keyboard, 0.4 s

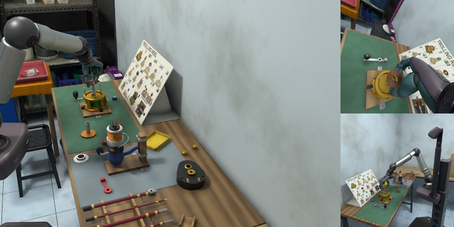R -351 646 1474, 1 100 0, 23 0 97, 52, tips 15 13 125, 24 80 126, 6 80 125, -10 43 56, -22 41 51. Base. Camera 794, 1 48 88, 100 -3 0

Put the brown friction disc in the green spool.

> d5 r1 s1 i1 j2 x15
